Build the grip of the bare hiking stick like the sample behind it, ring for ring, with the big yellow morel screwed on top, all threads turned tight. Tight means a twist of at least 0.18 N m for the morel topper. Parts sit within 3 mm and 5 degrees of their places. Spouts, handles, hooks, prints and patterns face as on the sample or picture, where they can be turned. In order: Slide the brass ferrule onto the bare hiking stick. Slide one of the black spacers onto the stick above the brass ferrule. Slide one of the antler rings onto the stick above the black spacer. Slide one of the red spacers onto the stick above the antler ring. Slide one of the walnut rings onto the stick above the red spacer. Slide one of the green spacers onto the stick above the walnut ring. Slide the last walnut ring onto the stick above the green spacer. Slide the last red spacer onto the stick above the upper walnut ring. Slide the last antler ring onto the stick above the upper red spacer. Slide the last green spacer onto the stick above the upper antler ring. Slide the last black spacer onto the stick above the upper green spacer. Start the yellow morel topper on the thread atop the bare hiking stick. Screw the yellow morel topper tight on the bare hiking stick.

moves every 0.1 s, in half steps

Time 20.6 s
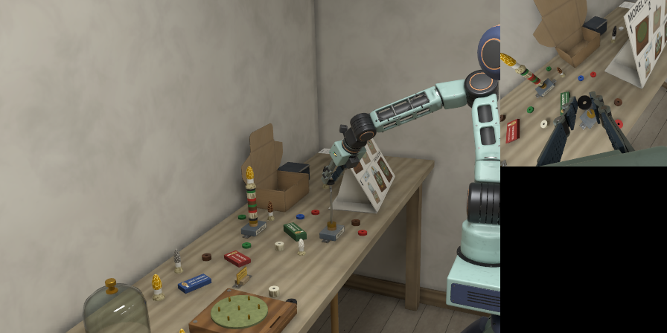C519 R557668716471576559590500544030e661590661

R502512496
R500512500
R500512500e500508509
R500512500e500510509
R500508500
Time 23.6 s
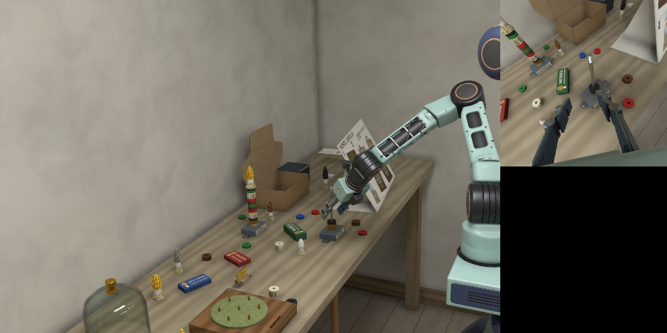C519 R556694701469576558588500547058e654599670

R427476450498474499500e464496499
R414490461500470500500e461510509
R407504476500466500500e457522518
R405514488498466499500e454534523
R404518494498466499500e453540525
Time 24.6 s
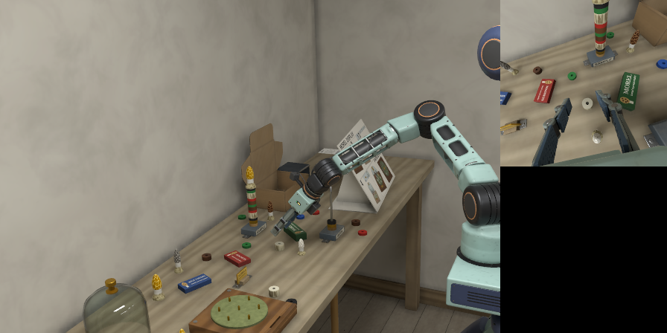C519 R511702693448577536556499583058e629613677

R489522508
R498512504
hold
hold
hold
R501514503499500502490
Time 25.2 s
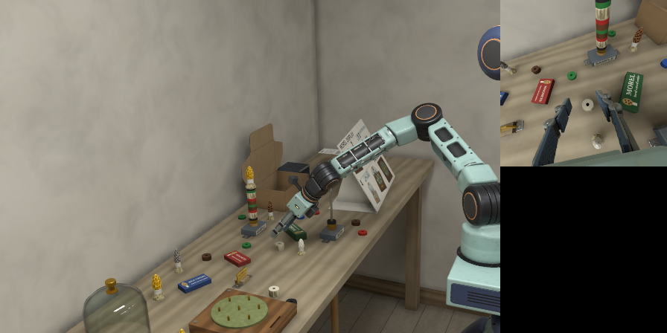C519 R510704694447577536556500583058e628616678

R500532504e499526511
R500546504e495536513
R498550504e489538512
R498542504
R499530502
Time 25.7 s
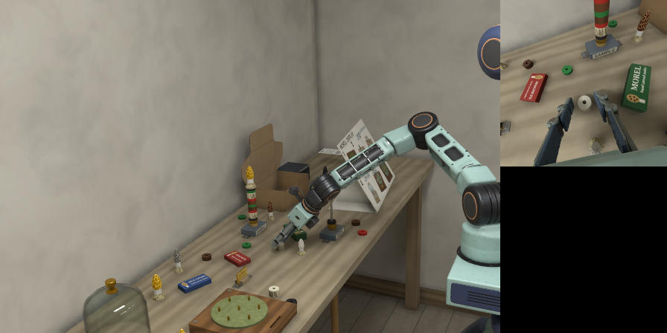C519 R510715695447577536556500583048e626623681

R500514500
hold
hold
R500500500500500500471
hold
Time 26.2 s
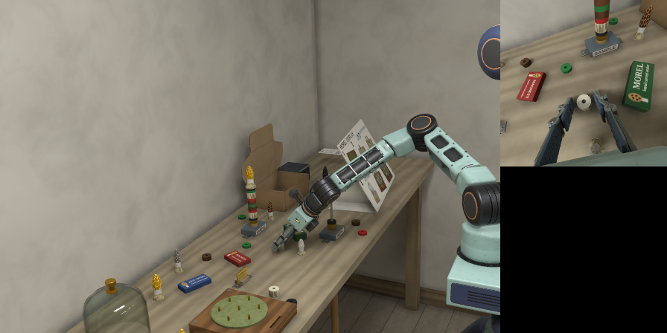C519 R510717695447577536556500583042e626625681

hold
hold
hold
hold
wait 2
R503484499
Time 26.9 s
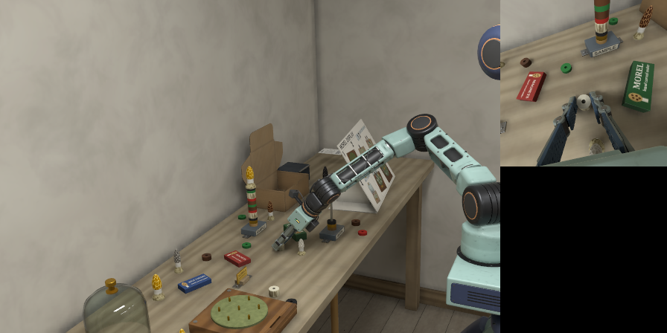C519 R510716695447577536556500583031e626625681

R508462502
R518440505e528458490
R530428511e541450487
R546426524500504500500e553446485
R557426537500508500500e558446481
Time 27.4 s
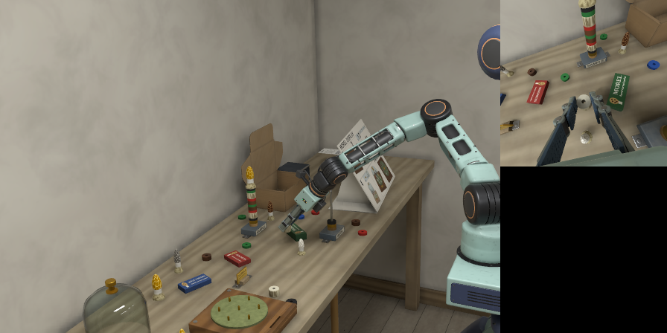C519 R519699699447576537558500582031e635613678

R563432543500516500500e555448477
R566432546500526500500e546448472
R566432546499534497500e536450469
R564434545499536497500e528452468
R566432546500536500500e525452466
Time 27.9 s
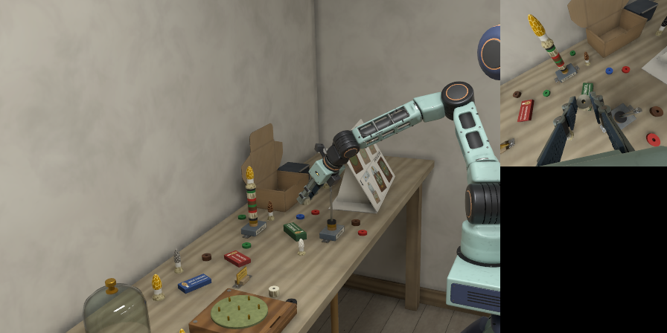C519 R537680711459577549578501563031e647599671

R565434543500536500500e525456466
R564436541501532498500e524464467
R560442536501526498500
R549458528500516500500
R536474521
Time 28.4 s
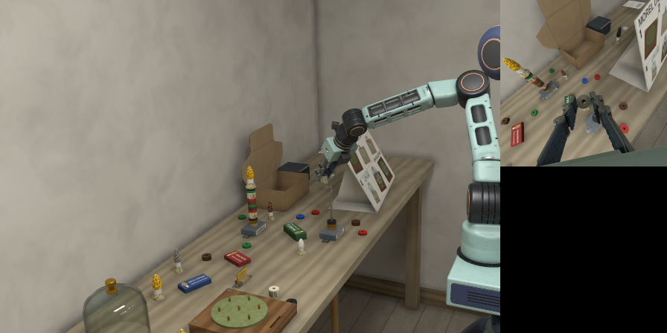C519 R552665720471577557590501544031e655590662

R522490514
R511500508
R504504502501502498500
hold
hold
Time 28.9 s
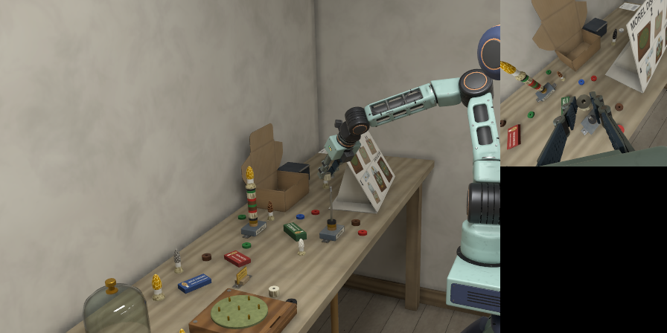C519 R555665721473577558590500543031e657589661

hold
R505502491
R510504481
R513506475
R512510477e514496494
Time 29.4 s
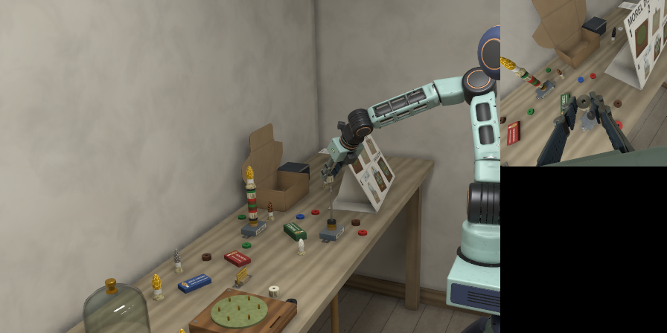C519 R556666718472577558590500543031e658587659

R508514484
R506514489
R500510496
R501510498
R500512500
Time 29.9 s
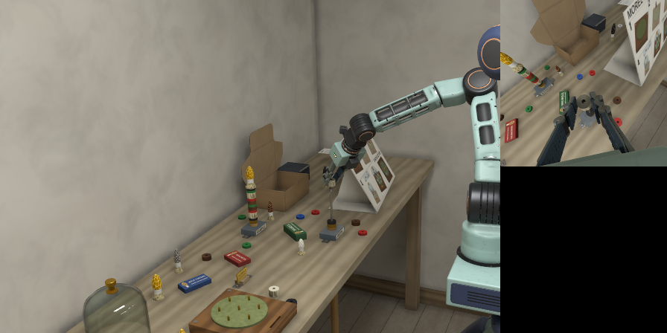C519 R558669716473577558590500543031e659588659

R500512500
R498508499
hold
hold
hold
R500516500
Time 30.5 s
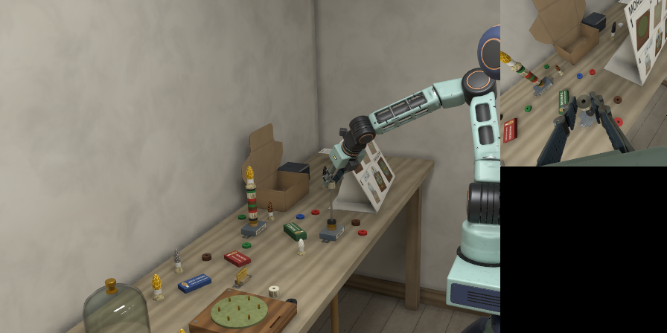C519 R557671715472577558590500543031e658588660

R500536500
R500558500e494524524
R500572500e492534532
R500582500e489538535
R500580500499500502500e486540535
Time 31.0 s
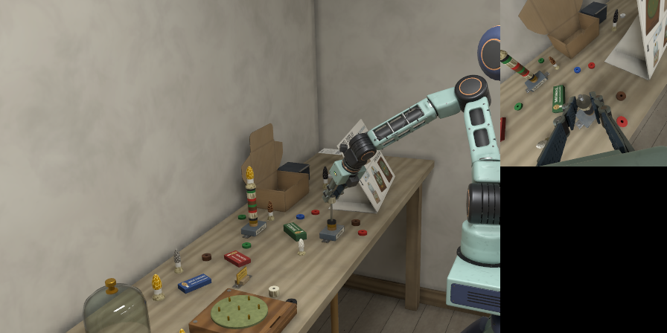C519 R557687716472577558590500543031e656595667

R500574500e488538532
R500564500e488538527
R500544500e491528520
R501526498500500500513e495518513
R501514498e497508505
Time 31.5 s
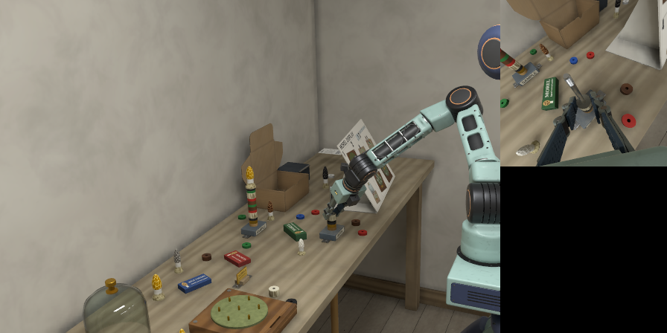C519 R557702716472577558590500543031e653604673

Re497504501
hold
hold
hold
R506488489500500500515
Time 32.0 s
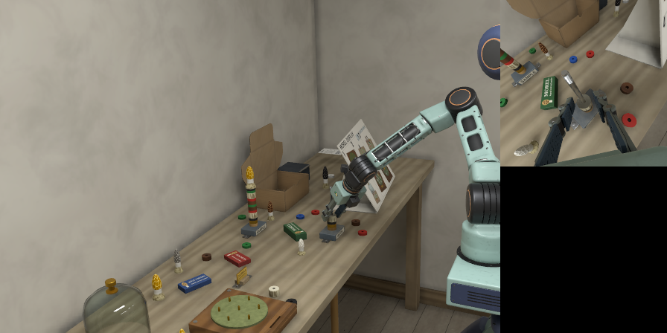C519 R558702715472577558590500543044e653604674

R515474476
R528460460500504500500
R539454453498512499500e521452461
R550460461498522499500e518456462
R560476475496530498500e512466468
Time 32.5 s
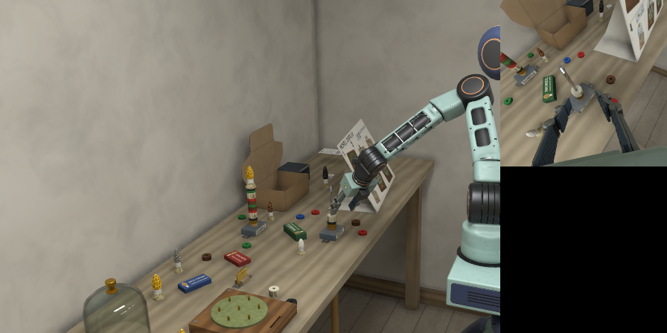C519 R568692705479577560595501532059e657593665

R565496492495534497500e508480481
R563512504496536500500
R555532520496536500500
R543546530496536498500
R525552529496530498500e472536535
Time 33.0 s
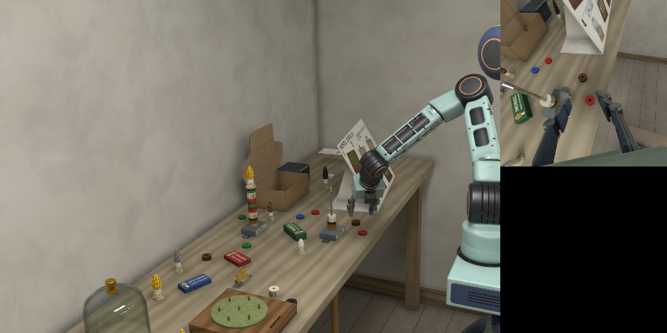C519 R582699709499580560600501500059e657593665

R514550525496522498500e476540537
R507538517498512499500e484532526
R502526510
R501512503
hold
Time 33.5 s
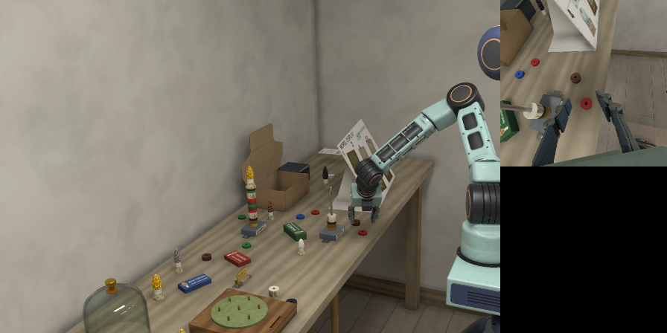C519 R583707712504580559600500493059e653600671

R500500500
hold
R499502502500500500490
R499514502
R500526504
R501536507
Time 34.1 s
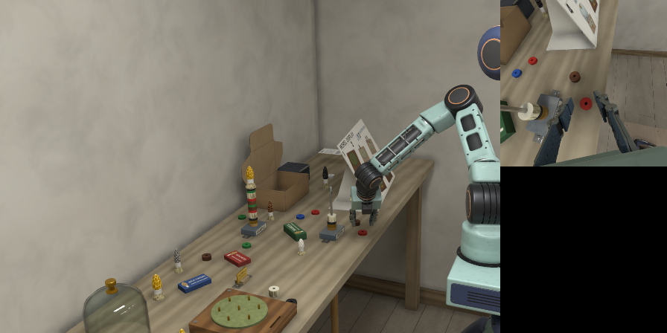C519 R583710713504580559600500493049e652602672

R499540506e491530520
R500534504e495528518
R501524503
hold
hold
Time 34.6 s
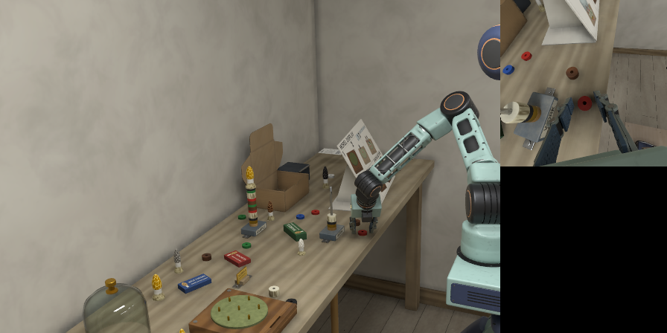C519 R583717714504580560600500493049e650608676

hold
R500500500500500500470
hold
hold
hold
hold
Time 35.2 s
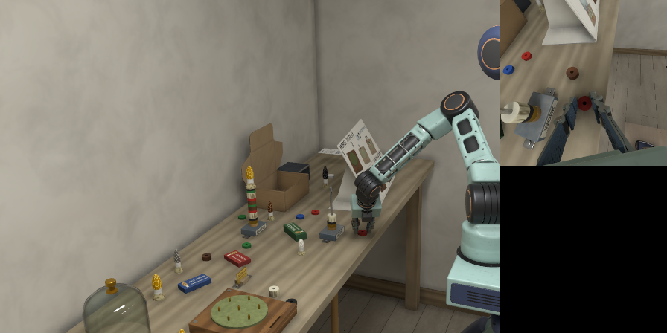C519 R583717714504580560600500493030e650607676

hold
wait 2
R499482497
R497458496
R495428497500494500500e519454469
R494410499500490500500e531444458
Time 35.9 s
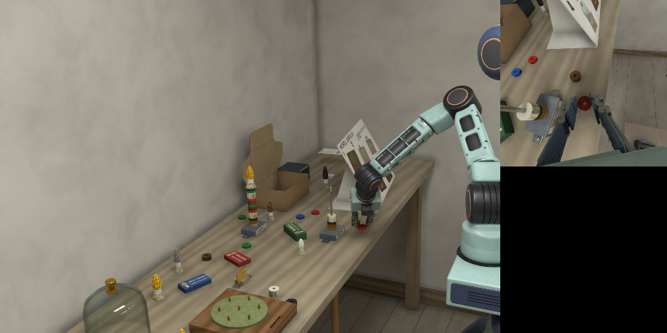C519 R583708713503580560600500494030e652601672

R488396501500482500500e539438448
R482392504501472498500e544440442
R477392508501466498500e548450444
R470396509500466500500e545466454
R459408514500468500500e532484474
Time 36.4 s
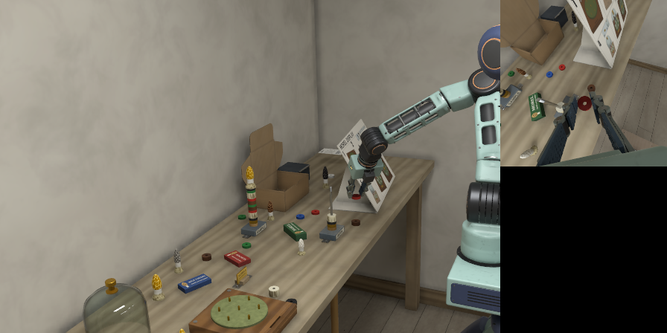C519 R577679715488580559598500519030e664587658

R445422518500468500500e512500495
R428442525502472501500e489512517
R416460526502476501500e470520532
R425480522502482501500
R446492517502490501500
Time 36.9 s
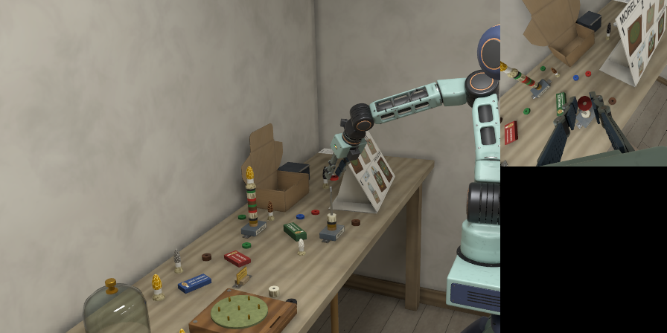C519 R559665720475580554591500542030e660590662

R469500511
R486506504
R495506502
hold
hold
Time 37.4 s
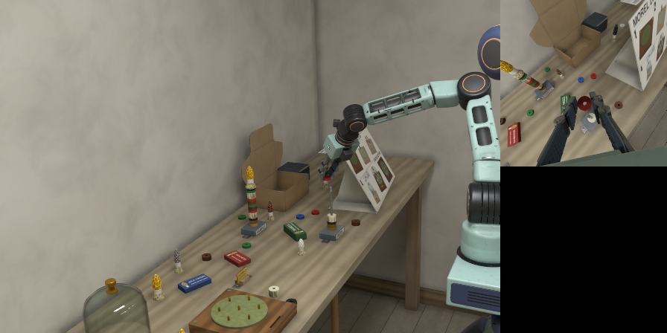C519 R554666722474580554590500544030e656591664

hold
R506502489
R511506479
R513508475
R510512476
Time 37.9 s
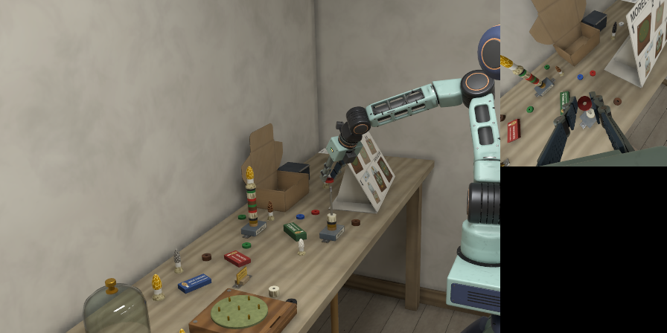C519 R556667718474580554590500544030e658590662

R507514483498500499500e509502500
R505514491
R504514497
R500510500
R500512500
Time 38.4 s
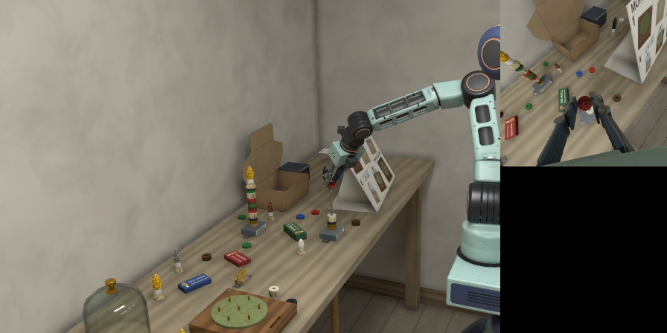C519 R557670716474580554590500544030e659590662

R500514500
hold
hold
hold
R500514500
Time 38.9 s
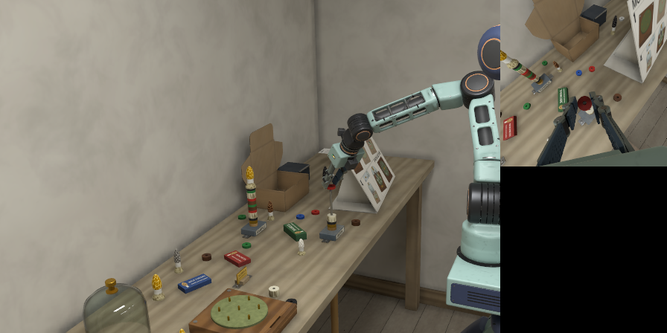C519 R557672716474580554590500544030e658591663

R500530500
R500548500e495518518
R500560500e492526523
R500572500e489530526
R499572497e489530526
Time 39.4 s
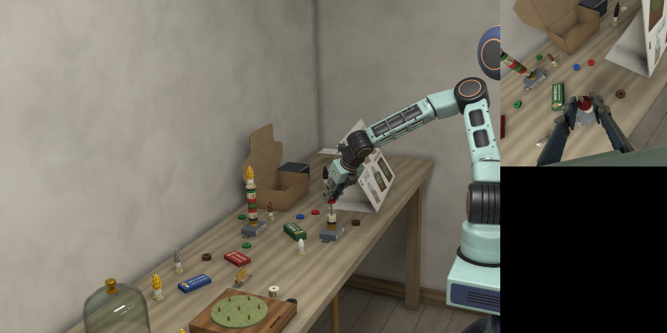C519 R557688716474580554590500544030e656596667

R501562498e490528524
R500550500
R500536500
R500522500500500500513
R501510498
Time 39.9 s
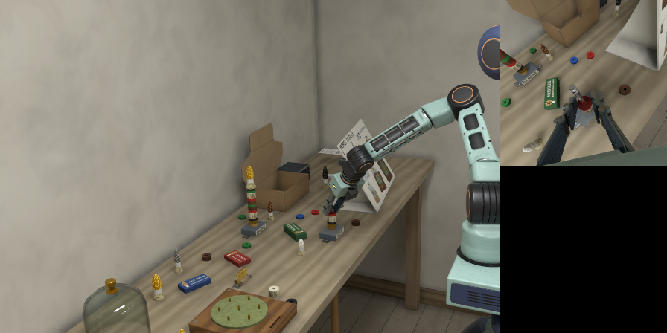C519 R557698716474580554590500543033e654602672

hold
hold
hold
hold
R506488489
R515476476
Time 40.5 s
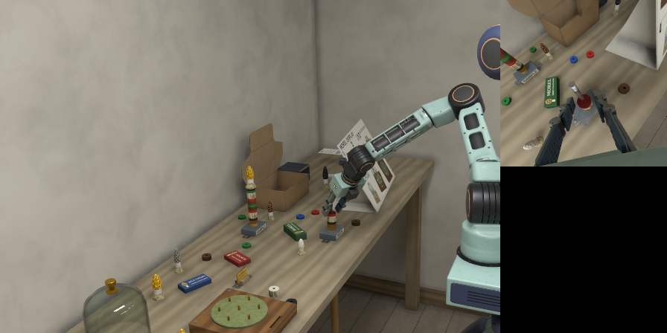C519 R558697714474580554590500544043e654601671

R528462460500504500503e527466471
R540456453500508500500e531458462
R554464458500516500500e526456459
R563478470500524500500e520462463
R563500492500530500500e509480478
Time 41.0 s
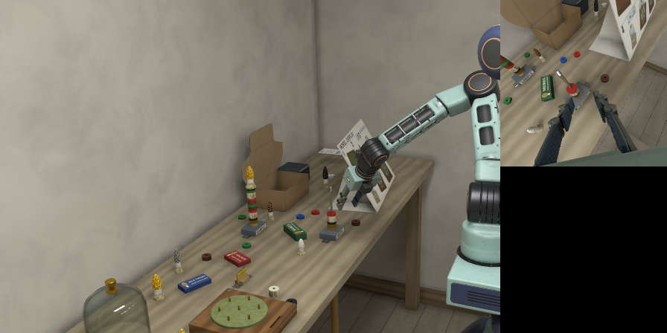C519 R570688705480580557594500533046e661590662

R558516510501532498500e501494494
R546526529501530498500e490508511
R534530543501532498500e478520525
R518530557500534500500e467528532
R504526565502534501500e456534536
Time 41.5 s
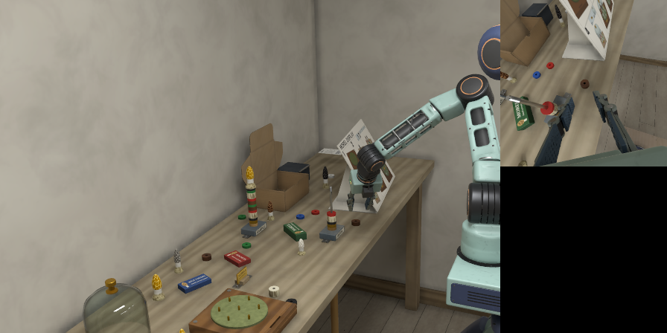C519 R581694713498579561600500504046e657593665

R500524572503534499500e452542540
R497526573503534499500e453546538
R497534566502528501500e457546534
R498536551502518501500e470540527
R501528532e484528517
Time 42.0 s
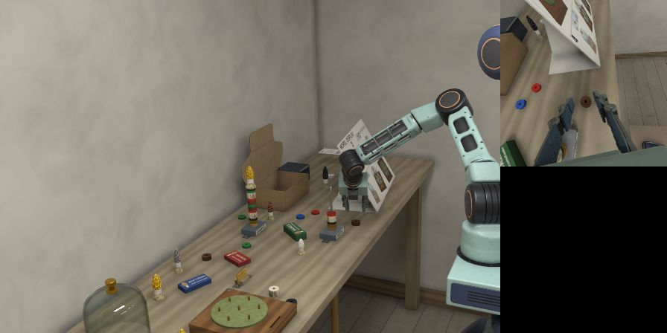C519 R580703731514579560597500477046e646605675

R501520516500502500500e495518509
R500510504
hold
hold
hold
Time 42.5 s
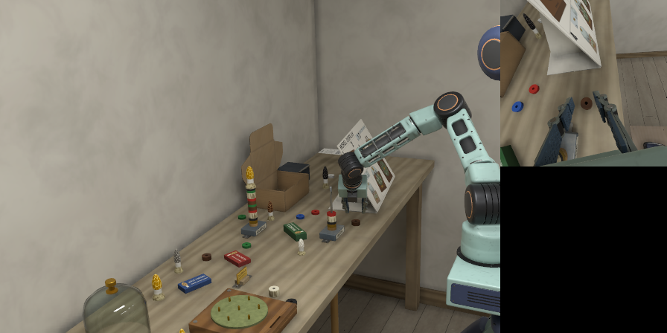C519 R581706733515579560597500476046e645608676

R501512503502500501500
R502528505
R502540505
R502542505
R502536505e495526513
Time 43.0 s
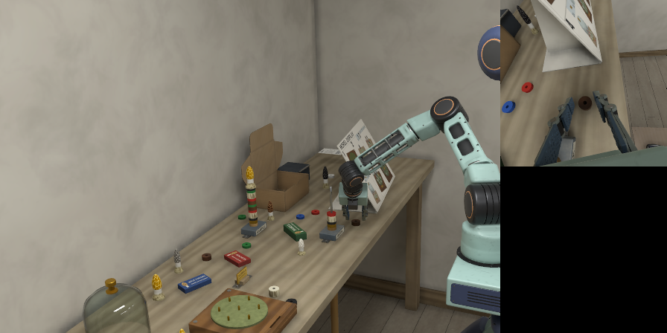C519 R581714734515578560597500476046e644611678

R501526503e499520511
hold
R500502500
hold
R500500500500500500473
hold
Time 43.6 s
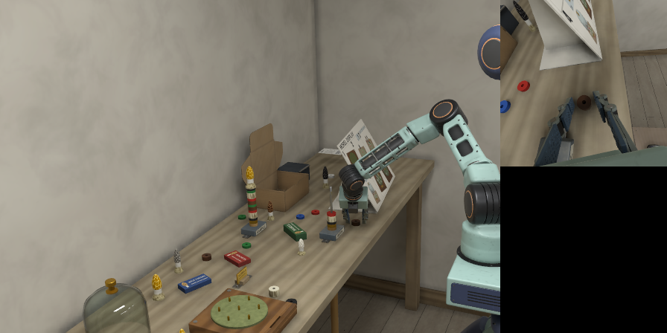C519 R581717735515578560597500476046e643614679

hold
hold
hold
hold
hold
hold
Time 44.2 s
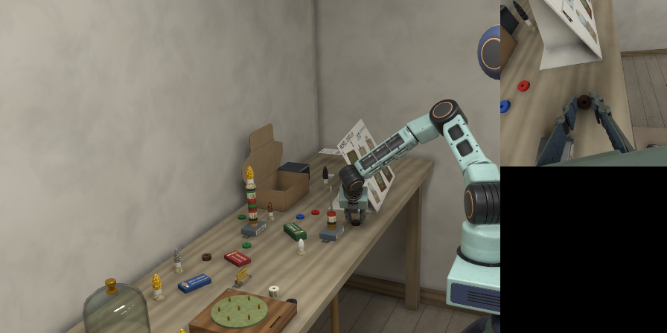C519 R581717735515578560597500476031e643614679

R499480497
R498458495500498500500
R495432488500492500500e518458478
R491414484500482500500e532446469
R486402479500472500500e542436459
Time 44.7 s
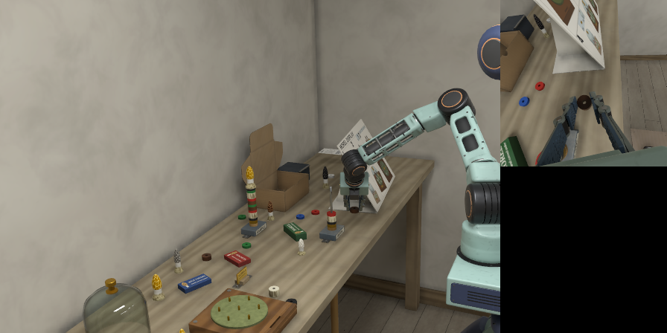C519 R579700732509578562599501485031e648605674

R484402478501464498500e548436453
R480406478501462498500e550444452
R477414479498462499500e547456455
R465420481498462499500e537466463
R452426484500462500500e526480477
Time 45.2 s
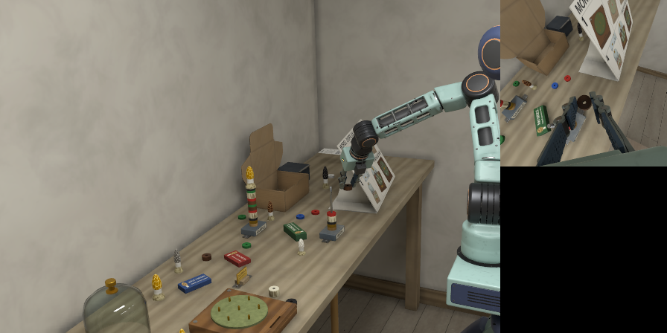C519 R572676726487578561598500521031e660591662

R436436484500464500500e509492491
R428446482500466500500e495500502
R431462484502474501500e485504508
R448476486502484501500e485506508
R469492490e487506507
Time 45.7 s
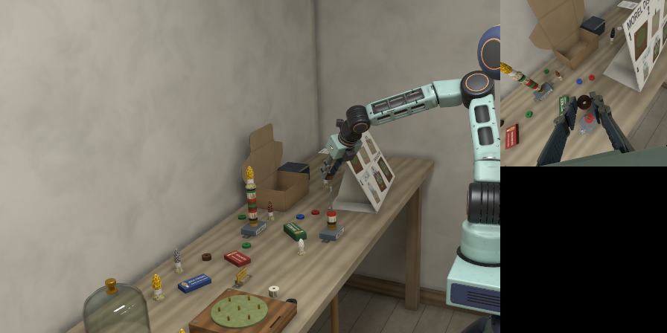C519 R556665722474578557590500543031e658591662

R486504497499498502500e491504504
R494506499e496502503
hold
hold
hold
R506502489
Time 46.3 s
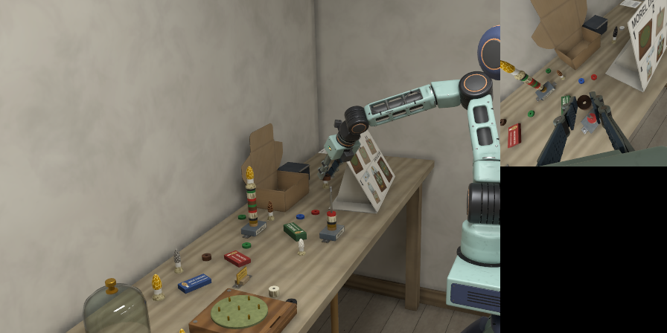C519 R554666721473578556590500543031e657591663

R511504479
R513508475
R512512477
R508512484
R503510490
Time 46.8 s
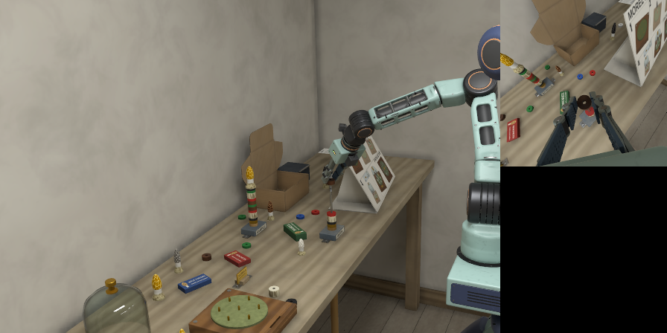C519 R557668716473578556590500543031e659589660

R500512496
R501512498
R500512500
R500512500
R500508500
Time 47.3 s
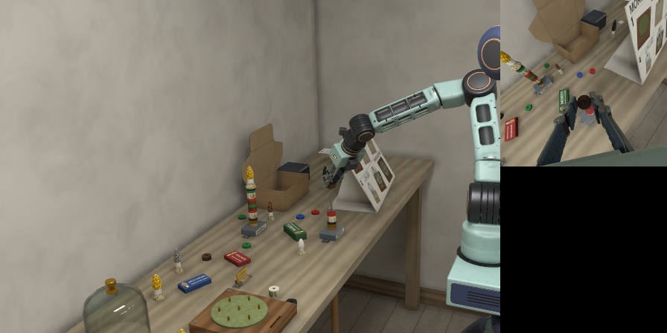C519 R557671715473578556590500543031e659589661

hold
hold
R500518500e499510511
R500540500e495518518
R500562500e490524524
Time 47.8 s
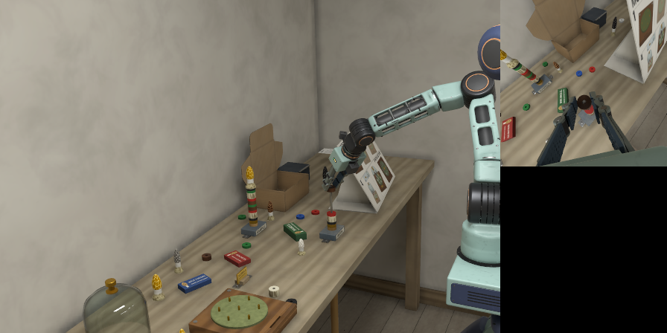C519 R557676715473578556590500543031e658591663

R500574500e485530528
R500576500e485532528
R500568500e488532527
R500548500e491524520
R500530500500500500513e493516512
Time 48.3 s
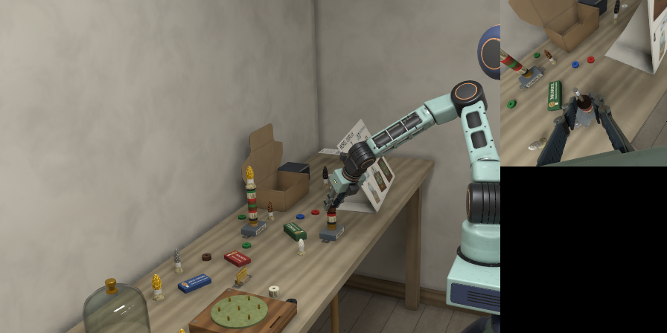C519 R557694716473578556590500543031e655599670

R501514498
hold
hold
hold
hold
R504488488500500500515
